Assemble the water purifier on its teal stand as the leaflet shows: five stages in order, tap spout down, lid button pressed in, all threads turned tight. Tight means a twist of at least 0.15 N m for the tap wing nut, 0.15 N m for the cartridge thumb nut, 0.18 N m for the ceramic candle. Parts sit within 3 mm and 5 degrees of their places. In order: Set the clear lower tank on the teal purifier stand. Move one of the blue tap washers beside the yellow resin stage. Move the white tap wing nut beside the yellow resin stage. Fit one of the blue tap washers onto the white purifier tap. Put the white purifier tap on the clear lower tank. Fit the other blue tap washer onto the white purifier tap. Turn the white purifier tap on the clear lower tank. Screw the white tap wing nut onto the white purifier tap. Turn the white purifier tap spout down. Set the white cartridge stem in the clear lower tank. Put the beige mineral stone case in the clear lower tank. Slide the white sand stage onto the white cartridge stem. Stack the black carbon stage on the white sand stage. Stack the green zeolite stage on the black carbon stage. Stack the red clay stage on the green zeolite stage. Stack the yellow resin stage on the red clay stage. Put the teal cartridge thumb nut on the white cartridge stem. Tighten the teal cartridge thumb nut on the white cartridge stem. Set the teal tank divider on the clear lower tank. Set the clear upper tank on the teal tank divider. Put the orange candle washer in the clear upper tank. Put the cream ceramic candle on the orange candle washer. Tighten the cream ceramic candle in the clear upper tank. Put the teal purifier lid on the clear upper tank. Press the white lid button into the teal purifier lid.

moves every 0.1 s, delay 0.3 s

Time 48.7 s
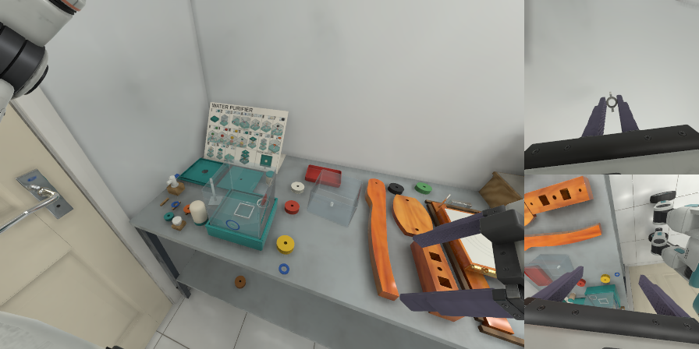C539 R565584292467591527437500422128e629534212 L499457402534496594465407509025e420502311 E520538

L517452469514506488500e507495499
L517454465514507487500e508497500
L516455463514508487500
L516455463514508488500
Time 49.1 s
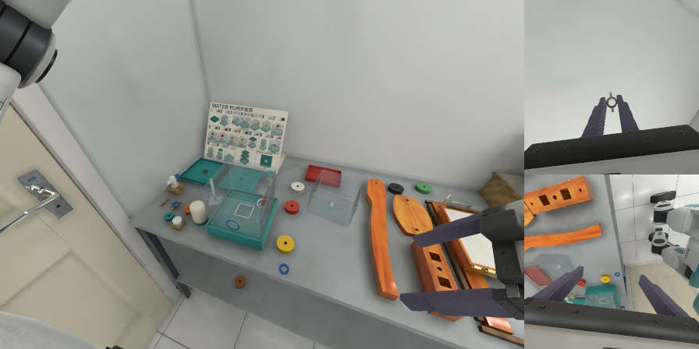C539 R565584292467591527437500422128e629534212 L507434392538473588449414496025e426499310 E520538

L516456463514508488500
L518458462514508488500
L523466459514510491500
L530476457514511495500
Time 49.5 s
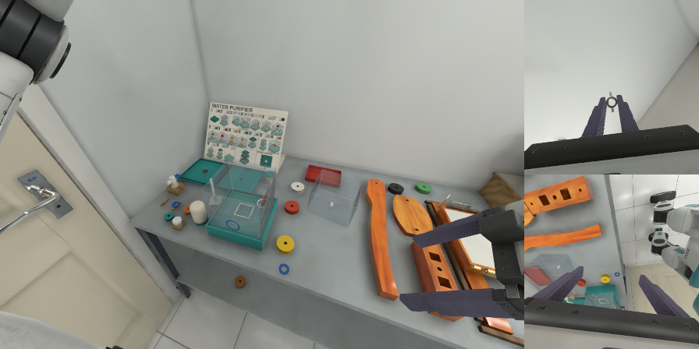C539 R565585292467591527437500422128e629534212 L514417377541451577435425487025e430498311 E520538

L536489456514511499500e519507503
L540500457514512502500e517511505
L542506458513512503500e518512505
L542508458513512504500
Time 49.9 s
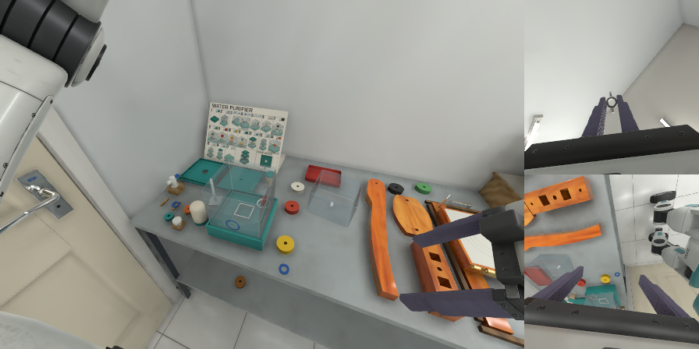C539 R565585292467591527437500422128e629534212 L524402359543432559423438484025e440499312 E520538

L542508457513512505500
L542509458512512505500
L541515460511511506500
L540523464510510508500
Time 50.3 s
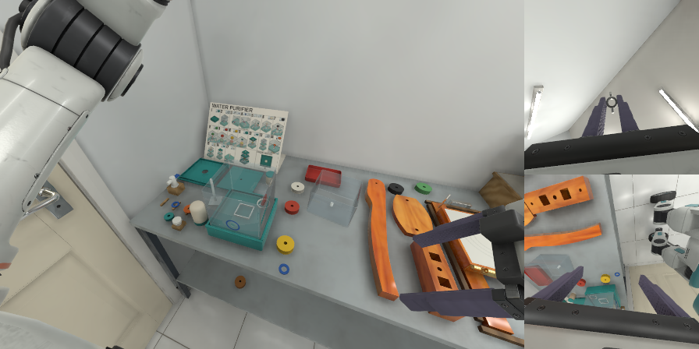C539 R565585292467591527437500422128e629534212 L544403338556424533424437485025e448503313 E520538

L536533473508509510500
L532543481506507513500
L529550487504505515500
L527552490503504516500
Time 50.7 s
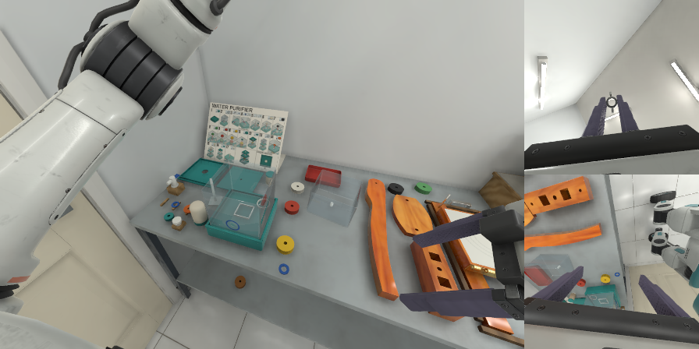C539 R565585292467591527437500422128e629534212 L560410323566426514427432487025e459509314 E520538

L526553491503503516500
L526554492502503516500
L526554492502503516500
L525554492502503516500
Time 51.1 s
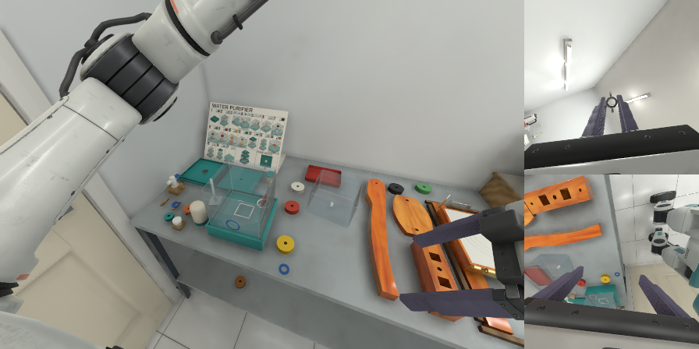C539 R565585292467591527437500422128e629534212 L575433316582443502444418487025e456512315 E520538

L525553491502504516500
L525553491502504516500
L525554491502503516500
L524554492503503515500
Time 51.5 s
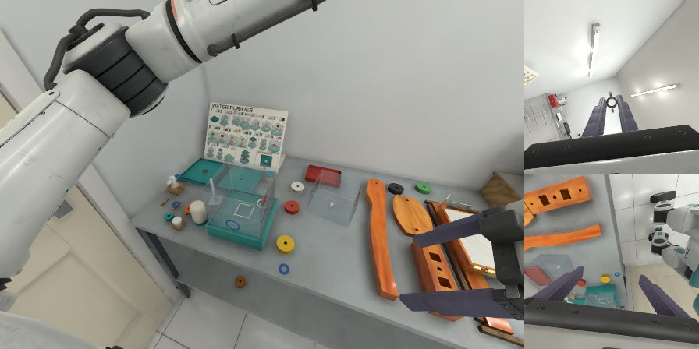C539 R565585292467591527437500422128e629534212 L585454313592461497461409487025e453509315 E520538

L524554492503503515500
L524555492502503516500
L522554492502503516500
L519551493502502515500e519496491
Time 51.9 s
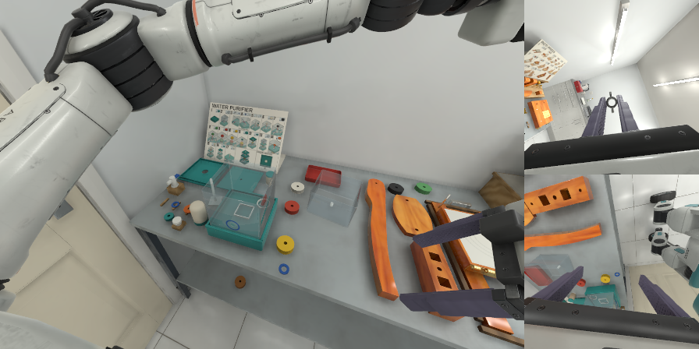C539 R565585292467591527437500422128e629534212 L596478309598484491482403485025e456506313 E520538

L512531496502501509500
L504510499
L499501500500500501500
hold
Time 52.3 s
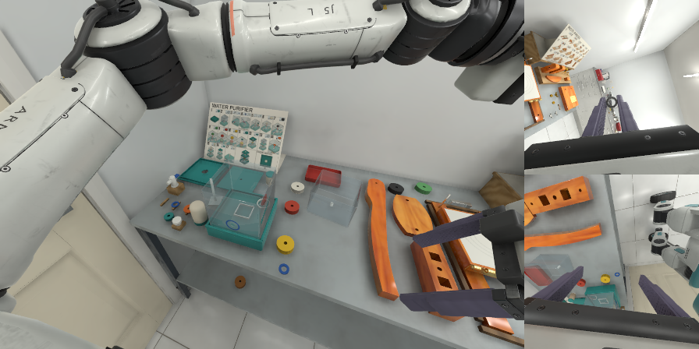C539 R565584292467591527437500422128e629534212 L606503306599509486506402482025e464504310 E520538

hold
hold
Le501504502
Le501508504
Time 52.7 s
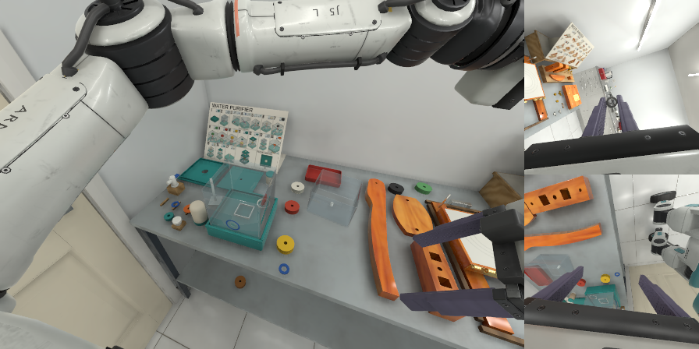C539 R565584292467591527437500422128e629534212 L606504306599510486507402482025e465504309 E520538

Le501511505
Le502512505
Le502514505
Le503515505
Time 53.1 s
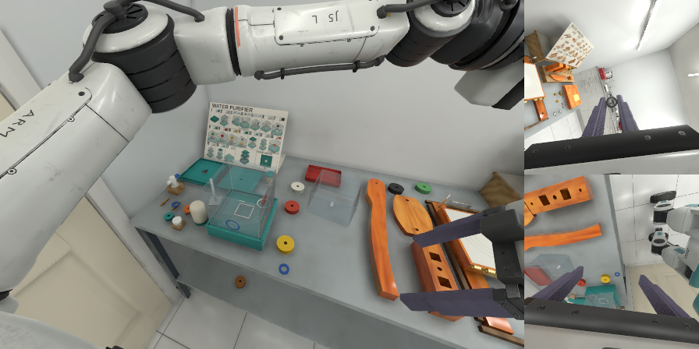C539 R565584292467591527437500422128e629534212 L606504306599510486507402482025e465506310 E520538

L501500500e504517505
Le505520505
Le505520504
Le506522503
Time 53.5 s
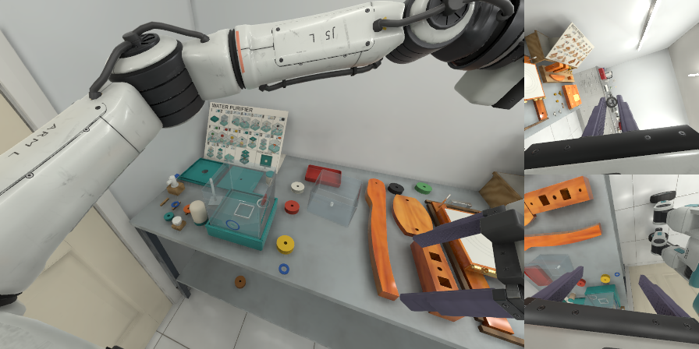C539 R565584292467591527437500422128e629534212 L606504306599510486507402482025e466511312 E520538

Le508524502
Le509526501
L500501500500500500500e512527499
L499520502501499506500e505517500
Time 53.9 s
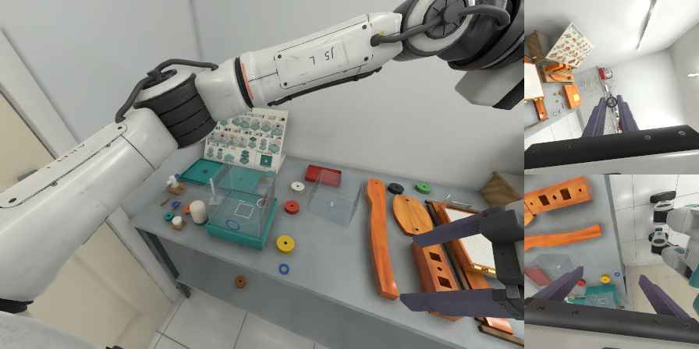C539 R565584292467591527437500422128e629534212 L607504306599510486507402482025e468520314 E520538

L498545506502497513500e499507501
L490554511503495516500e487498505
L480554516504493516500e481495508
L473550519504492516500
